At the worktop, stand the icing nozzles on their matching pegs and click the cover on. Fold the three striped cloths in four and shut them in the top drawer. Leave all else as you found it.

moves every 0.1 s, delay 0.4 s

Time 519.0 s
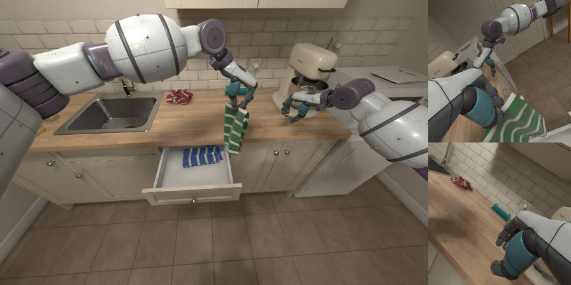C544 R595596401492596525468474591036t521529654i530586655m505586655e657579264 L529573377499600500401499487000t521456654i531437655m506437654e401528327 E495545

L511513489500501500500
L510515490
L509518491e504505502
L508519492500501500500e504505502
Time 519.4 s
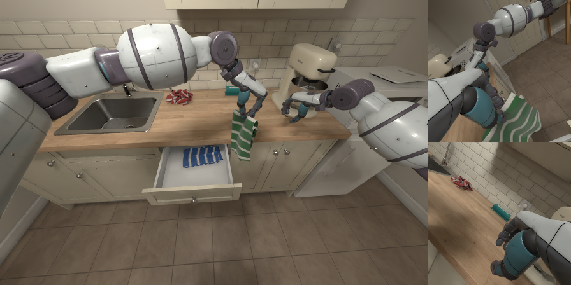C544 R595596401492596525468474591036t521529654i530586655m505586655e657579264 L536578371499600500401499489000t521456654i531437655m506437654e405529329 E495545

L507521492e504508502
L506522492e502511501
L504522494e502511501
L503520496e502510501
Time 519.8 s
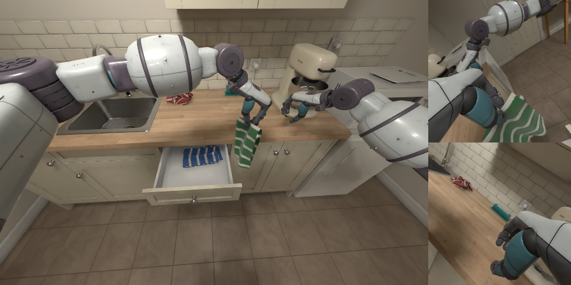C544 R595596401492596525468474591036t521529654i530586655m505586655e657579264 L540585367499600500401499490000t521456654i531437655m506437654e407531330 E495545

L501516498e500509500
L501511499500501500500e500506500
L500506499
hold
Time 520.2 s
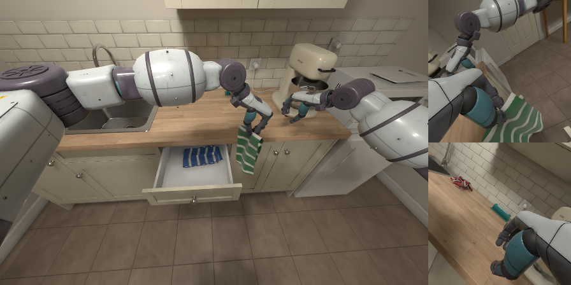C544 R595596401492596525468474591036t521529654i530586655m505586655e657579264 L542594364499600500400499490000t521456654i531437655m506437654e408536330 E495545

hold
hold
hold
hold
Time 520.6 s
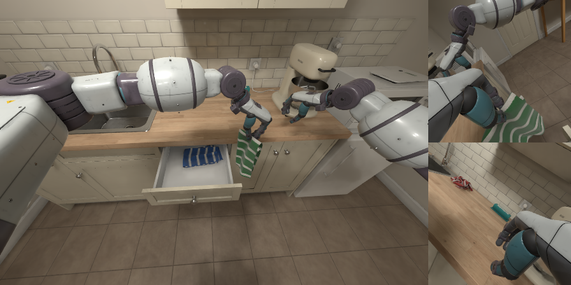C544 R595596401492596525468474591036t521529654i530586655m505586655e657579264 L542597363499600500400499491000t521456654i531437655m506437654e408537330 E495545

hold
hold
hold
hold
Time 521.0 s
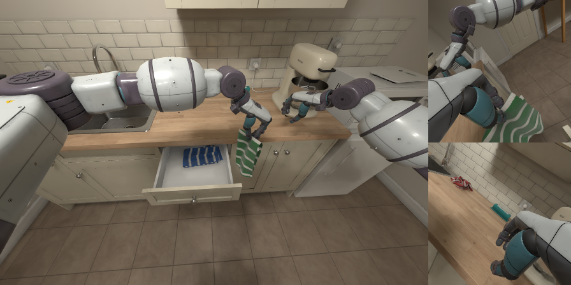C544 R595596401492596525468474591036t521529654i530586655m505586655e657579264 L542597363499600500400499491000t521456654i531437655m506437654e408537330 E495545

hold
hold
hold
hold
